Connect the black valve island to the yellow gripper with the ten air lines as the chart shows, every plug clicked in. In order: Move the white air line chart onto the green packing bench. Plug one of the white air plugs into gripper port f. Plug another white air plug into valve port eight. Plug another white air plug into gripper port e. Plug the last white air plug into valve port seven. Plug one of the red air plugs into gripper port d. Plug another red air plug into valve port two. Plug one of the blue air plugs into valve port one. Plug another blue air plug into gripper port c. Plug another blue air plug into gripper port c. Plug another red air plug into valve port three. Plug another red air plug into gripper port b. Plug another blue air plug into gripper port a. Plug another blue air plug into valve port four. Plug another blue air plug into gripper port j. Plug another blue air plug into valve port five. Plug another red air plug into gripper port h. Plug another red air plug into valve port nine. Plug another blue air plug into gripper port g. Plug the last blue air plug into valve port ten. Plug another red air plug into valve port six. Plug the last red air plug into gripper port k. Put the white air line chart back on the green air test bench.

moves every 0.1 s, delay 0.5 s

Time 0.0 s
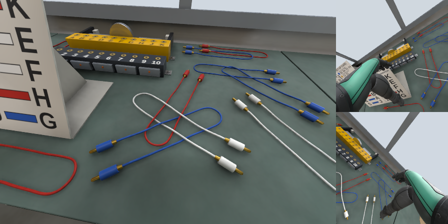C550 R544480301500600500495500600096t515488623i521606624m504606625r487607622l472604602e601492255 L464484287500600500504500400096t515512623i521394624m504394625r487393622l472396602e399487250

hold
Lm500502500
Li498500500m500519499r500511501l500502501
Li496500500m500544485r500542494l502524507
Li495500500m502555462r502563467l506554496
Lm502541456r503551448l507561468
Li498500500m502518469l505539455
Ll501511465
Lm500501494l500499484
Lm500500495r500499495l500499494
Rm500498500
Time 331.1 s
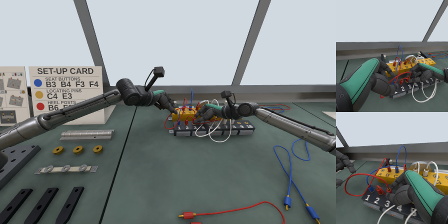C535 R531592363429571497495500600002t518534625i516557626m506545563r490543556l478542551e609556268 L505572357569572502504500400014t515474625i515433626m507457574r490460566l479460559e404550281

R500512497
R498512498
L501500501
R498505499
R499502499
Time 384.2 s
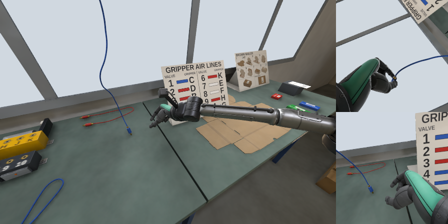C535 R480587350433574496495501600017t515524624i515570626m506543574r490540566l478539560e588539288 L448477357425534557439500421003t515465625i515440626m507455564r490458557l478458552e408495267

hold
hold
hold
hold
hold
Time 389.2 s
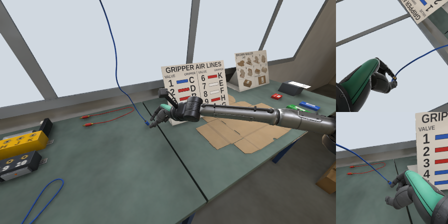C535 R480587350433574496495501600017t515524624i515570626m506543574r490540566l478539560e588539288 L448479356425534557439500421002t515465625i515440626m507455564r490458557l478458552e407496267

hold
hold
hold
hold
hold
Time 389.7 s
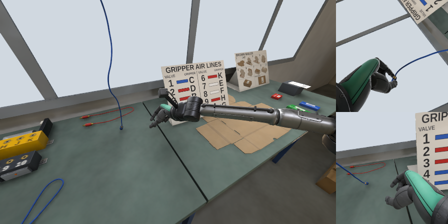C535 R480587350433574496495501600017t515524624i515570626m506543574r490540566l478539560e588539288 L448479357425534557439500421002t515464624i515439626m507455564r490458557l478458552e407496267

hold
hold
hold
hold
hold
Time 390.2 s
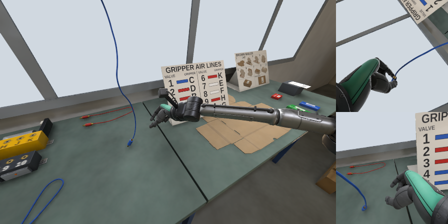C535 R480587350433574496495501600017t515524624i515570626m506543574r490540566l478539560e588539288 L448479357425534557439500421002t515464624i515439626m507455564r490458557l478458552e407496267

hold
hold
hold
hold
hold
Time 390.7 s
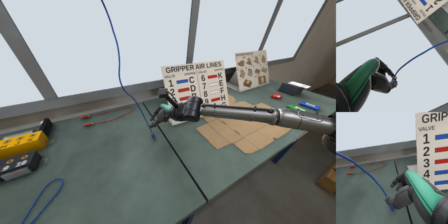C535 R480587350433574496495501600017t515524624i515570626m506543574r490540566l478539560e588539288 L448479357425534557439500421002t515464624i515439626m507455564r490458557l478458552e407496267

hold
Lt500491497i502510497
hold
hold
hold
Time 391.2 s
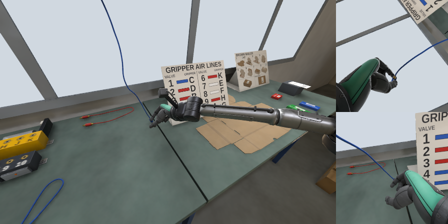C535 R480587350433574496495501600017t515524624i515570626m506543574r490540566l478539560e588539288 L448479357425534557439500421002t515464624i515439626m507455564r490458557l478458552e407496267

hold
hold
hold
hold
hold
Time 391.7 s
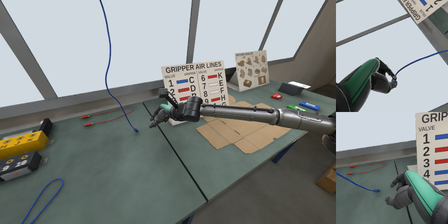C535 R480587350433574496495501600017t515524624i515570626m506543574r490540566l478539560e588539288 L448479357425534557439500421002t515464624i516439626m507455564r490458557l478458552e407496267

hold
hold
hold
hold
hold
